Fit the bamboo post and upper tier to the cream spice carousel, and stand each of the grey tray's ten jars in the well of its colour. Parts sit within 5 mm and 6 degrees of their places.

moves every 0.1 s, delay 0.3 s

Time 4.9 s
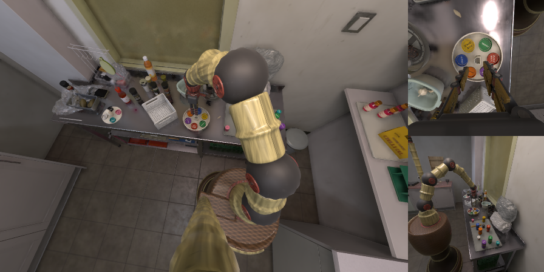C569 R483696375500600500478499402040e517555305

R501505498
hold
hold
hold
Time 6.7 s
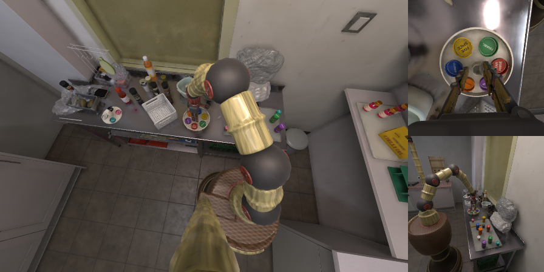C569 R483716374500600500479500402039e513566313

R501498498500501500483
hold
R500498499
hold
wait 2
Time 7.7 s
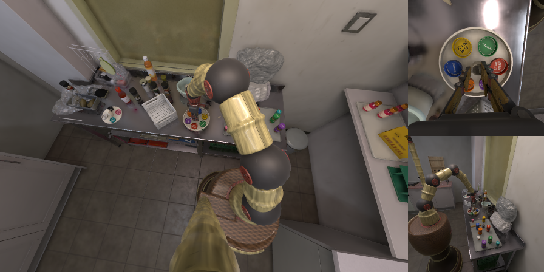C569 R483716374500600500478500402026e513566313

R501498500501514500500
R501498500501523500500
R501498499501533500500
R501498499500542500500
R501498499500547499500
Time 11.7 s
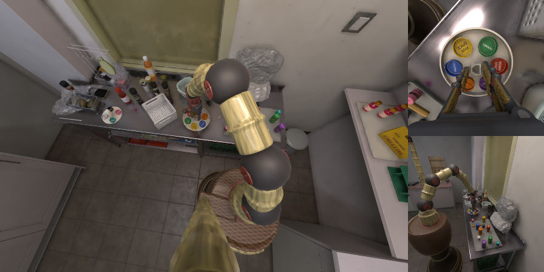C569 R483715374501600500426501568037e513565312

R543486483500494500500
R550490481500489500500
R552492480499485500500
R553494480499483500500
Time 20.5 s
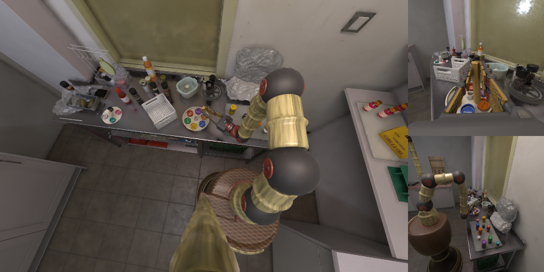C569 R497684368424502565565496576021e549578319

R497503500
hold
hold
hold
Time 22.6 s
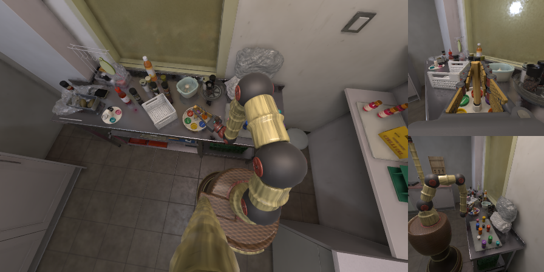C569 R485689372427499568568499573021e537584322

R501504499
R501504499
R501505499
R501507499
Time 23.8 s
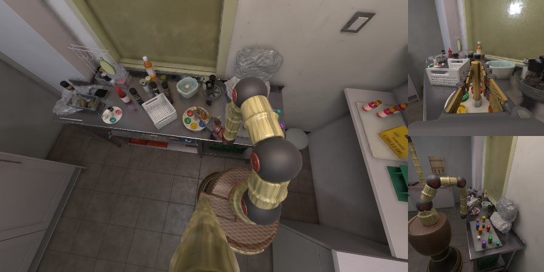C569 R485695373427498568568500573021e536592326

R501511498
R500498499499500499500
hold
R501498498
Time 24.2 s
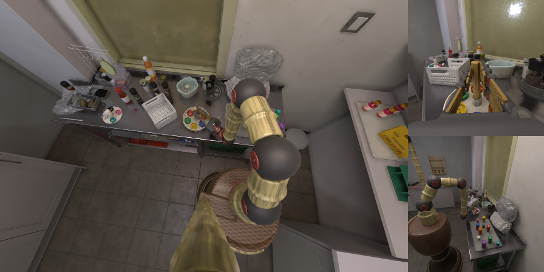C569 R485696374427497568568499573021e535594327

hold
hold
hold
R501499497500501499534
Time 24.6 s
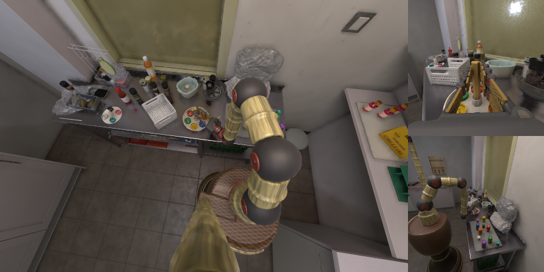C569 R485696372427498568568500573021e536592325

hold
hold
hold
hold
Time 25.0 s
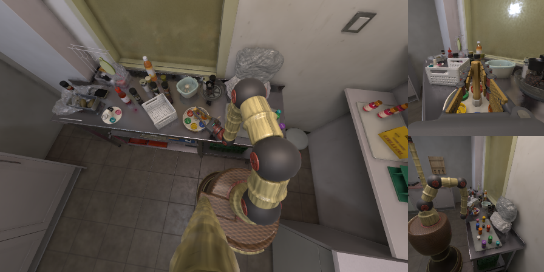C569 R485696372427497569569499573021e536593325

hold
hold
hold
R501498499
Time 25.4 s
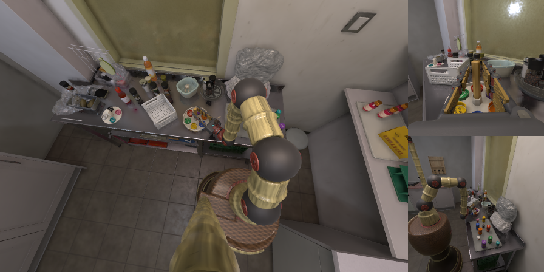C569 R485696372427498569569499573039e536593325

hold
R502497498
R505495495
R510491490
R517485482
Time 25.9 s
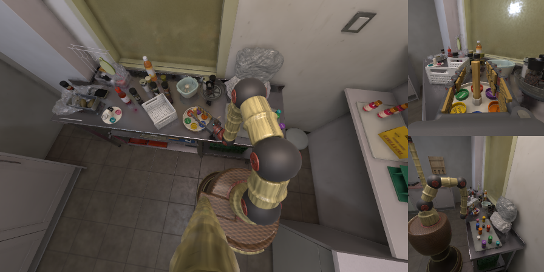C569 R485696372427498569569499573055e536593325

R524480479500498497500
R529479479501493492500
R531481484502489487500
R530488493503485482500
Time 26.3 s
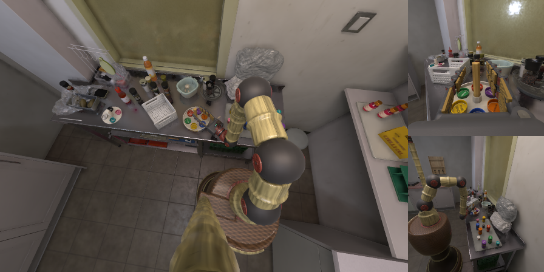C569 R489693368427499569569499573055e540589323

R526494501503483479500
R523498505503482478500
R521499507503482478500
R521500508503482477500
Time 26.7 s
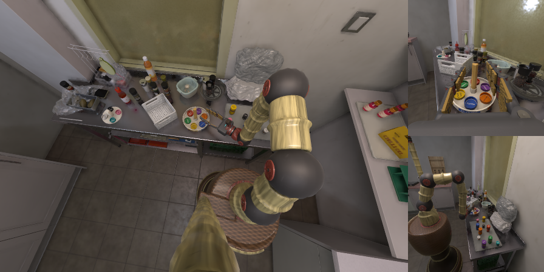C569 R501686362419511558557486581055e557574316

R521500510503483477500
R520501510503483477500
R520501511503483477500
R520501511503483478500
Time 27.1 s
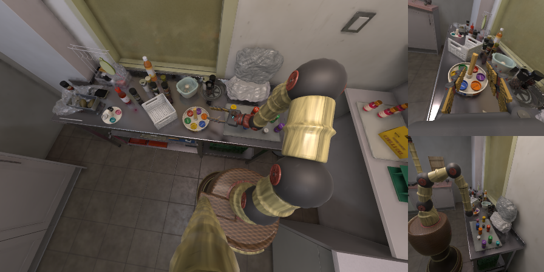C569 R510686365415536538527468591055e563561308

R520501511503483478500
R520502511503483478500
R520501511503483477500
R520501511503483477500
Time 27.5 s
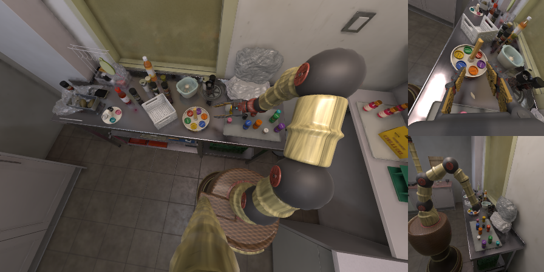C569 R519687369424562519492461592055e562554305

R520501511503484478500
R520501511503483478500
R520501510503483478500
R521501511503483478500
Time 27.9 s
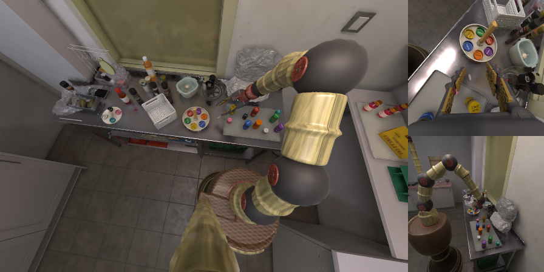C569 R527689374445583506457466583055e557549305

R523501512503483478500
R527502516503484478500
R529504517503486481500
R527508515502491488500
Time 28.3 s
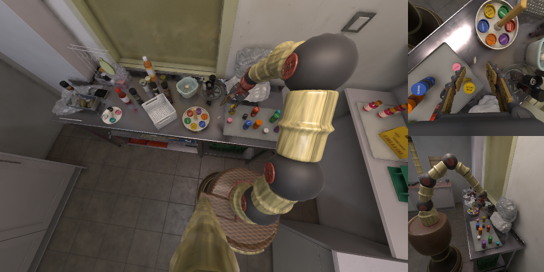C569 R536690380473596500429480568055e551548306

R521510511501496495500
R511512504500499498500
R503509500
R499504498
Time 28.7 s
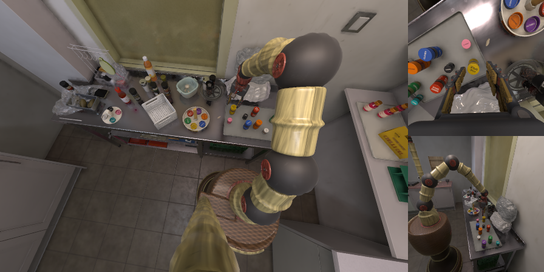C569 R548692387498600501414498552055e549550310

hold
hold
R501499498
hold
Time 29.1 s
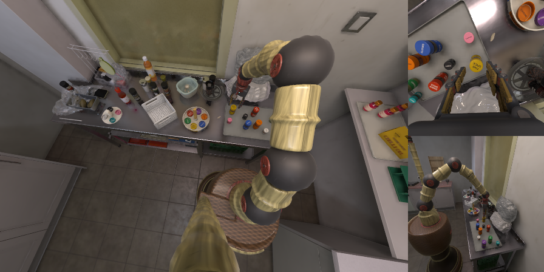C569 R550696389500600501414500551055e549553312

hold
hold
R500503499
R501508499
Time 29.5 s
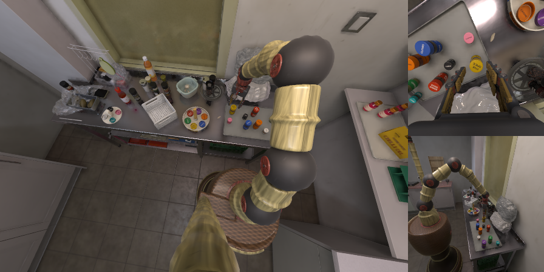C569 R551696389500600501414500551055e549553312

R501516499
R501521499
R500519498
R500511499
R501504498
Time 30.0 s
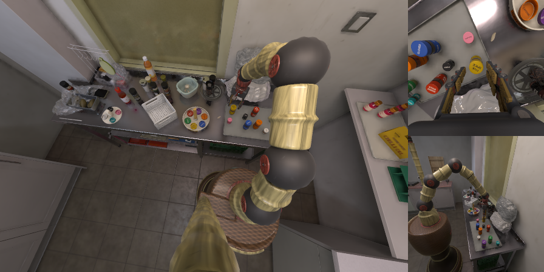C569 R551700389500600501414500551055e549556315

R501500498
hold
hold
hold
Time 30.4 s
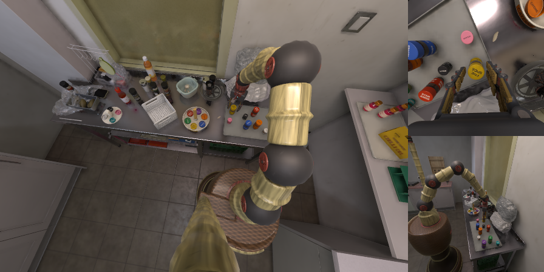C569 R551707389500600501414500551055e549559317

R501498499500500500479
hold
hold
hold
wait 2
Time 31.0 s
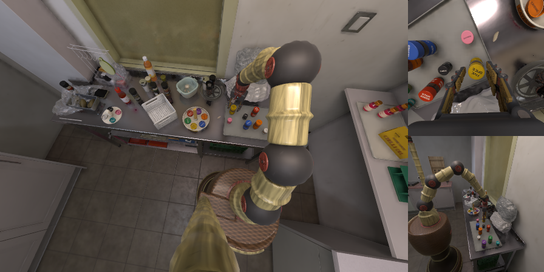C569 R551707389500600501414500551055e549559317

hold
hold
hold
hold
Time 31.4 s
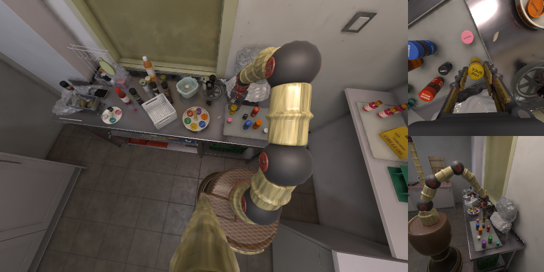C569 R551707389500600501414500551041e549559317

R500496499
R500491498
R496482497
R490472494
R480467491500498500500
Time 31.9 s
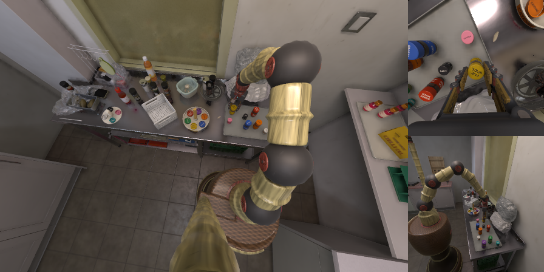C569 R551707389500600501414500551040e549559317

R469468486500495500500
R461472482500492500500
R457477481500487500500
R455481480499484501500
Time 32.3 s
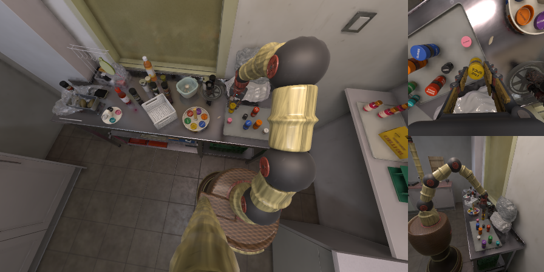C569 R546697387500600501413500550040e547553311

R455485479499482501500
R455487479499482501500
R454489479499482501500
R453489480499481501500
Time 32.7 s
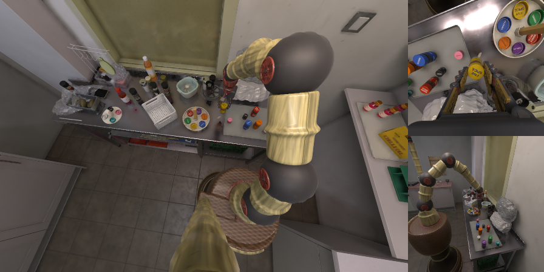C569 R528687379501600501406500534040e539545302

R453489480499481501500
R454491479499482501500
R454495478500482501500
R457504480500485501500
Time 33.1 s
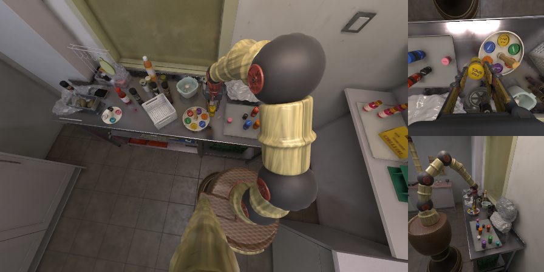C569 R508683371500600501400500508040e531542296

R463516483500489501500
R473527487499492501500
R484533492
R493529496500499501500
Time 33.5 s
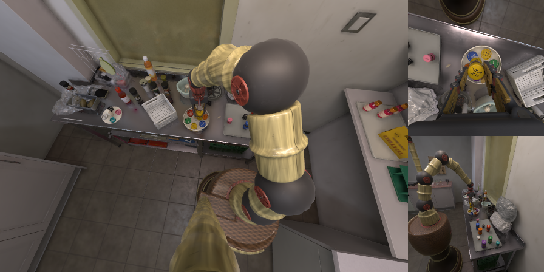C569 R488681363500600501402500482040e523541292

R498519497
R501508498
R501502498
R501499499
